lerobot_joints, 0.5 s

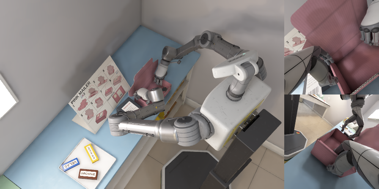R joints 64 31 -126 48 2 50 45, 600 -156 805, -2 7 -100, -30 95 7, 4, tips 16 37 134, 25 59 135, 6 57 135, -11 55 132. L joints 53 33 -98 105 10 -77 112, 554 51 870, 2 0 -100, -100 -7 -2, 50, tips 13 -17 134, 25 -83 136, 7 -84 135, -12 -84 131. Torso joints 891. Base. Camera -158 733 2527, 38 -36 -85, -68 -74 1
{"right_j1.pos": 64.4, "right_j2.pos": 31.4, "right_j3.pos": -126.5, "right_j4.pos": 48.5, "right_j5.pos": 1.9, "right_j6.pos": 50.2, "right_j7.pos": 45.4, "right_grip.pos": 4, "right_thumb_x.pos": 16.4, "right_thumb_y.pos": 37.3, "right_thumb_z.pos": 134.3, "right_index_x.pos": 24.8, "right_index_y.pos": 58.7, "right_index_z.pos": 135.0, "right_middle_x.pos": 6.0, "right_middle_y.pos": 57.0, "right_middle_z.pos": 135.5, "right_ring_x.pos": -11.0, "right_ring_y.pos": 55.1, "right_ring_z.pos": 131.8, "left_j1.pos": 53.3, "left_j2.pos": 32.7, "left_j3.pos": -98.4, "left_j4.pos": 104.6, "left_j5.pos": 10.4, "left_j6.pos": -76.5, "left_j7.pos": 111.9, "left_grip.pos": 48, "left_thumb_x.pos": 13.1, "left_thumb_y.pos": -17.5, "left_thumb_z.pos": 134.1, "left_index_x.pos": 24.6, "left_index_y.pos": -83.2, "left_index_z.pos": 135.7, "left_middle_x.pos": 6.9, "left_middle_y.pos": -83.8, "left_middle_z.pos": 135.0, "left_ring_x.pos": -11.8, "left_ring_y.pos": -83.8, "left_ring_z.pos": 131.0, "t1.pos": 890.6, "forward.pos": 0.0, "left.pos": 0.0, "turn_left.pos": 0.0}

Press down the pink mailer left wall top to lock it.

{"right_j1.pos": 64.3, "right_j2.pos": 31.0, "right_j3.pos": -126.6, "right_j4.pos": 47.7, "right_j5.pos": 2.1, "right_j6.pos": 50.7, "right_j7.pos": 45.5, "right_grip.pos": 0, "right_thumb_x.pos": 16.9, "right_thumb_y.pos": 57.3, "right_thumb_z.pos": 127.2, "right_index_x.pos": 22.5, "right_index_y.pos": 48.5, "right_index_z.pos": 131.0, "right_middle_x.pos": 5.8, "right_middle_y.pos": 52.0, "right_middle_z.pos": 133.2, "right_ring_x.pos": -11.6, "right_ring_y.pos": 51.4, "right_ring_z.pos": 130.0, "left_j1.pos": 52.7, "left_j2.pos": 32.0, "left_j3.pos": -99.4, "left_j4.pos": 102.2, "left_j5.pos": 9.5, "left_j6.pos": -74.8, "left_j7.pos": 112.7, "left_grip.pos": 47, "left_thumb_x.pos": 13.4, "left_thumb_y.pos": -18.1, "left_thumb_z.pos": 133.3, "left_index_x.pos": 24.5, "left_index_y.pos": -83.0, "left_index_z.pos": 135.5, "left_middle_x.pos": 6.9, "left_middle_y.pos": -83.8, "left_middle_z.pos": 135.0, "left_ring_x.pos": -11.8, "left_ring_y.pos": -83.8, "left_ring_z.pos": 130.9, "t1.pos": 890.6, "forward.pos": 0.0, "left.pos": 0.1, "turn_left.pos": 0.0}
